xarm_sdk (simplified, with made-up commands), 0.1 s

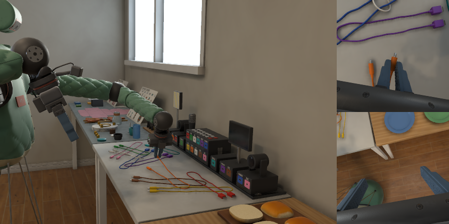R 394 -525 352, 41 8 -91, 20 -98 0, 110. L 721 158 65, -5 42 -91, 99 14 0, 11. Base. Camera 498 -1392 549, 17 97 -17, 99 -17 2
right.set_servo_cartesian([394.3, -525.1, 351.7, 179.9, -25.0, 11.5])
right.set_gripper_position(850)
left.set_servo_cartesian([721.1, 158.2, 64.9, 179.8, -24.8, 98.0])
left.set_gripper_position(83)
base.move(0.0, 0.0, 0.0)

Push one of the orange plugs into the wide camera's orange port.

right.set_servo_cartesian([394.2, -524.7, 352.0, 179.9, -24.9, 11.5])
left.set_servo_cartesian([729.3, 212.3, 74.8, 179.8, -24.8, 86.7])
left.set_gripper_position(0)
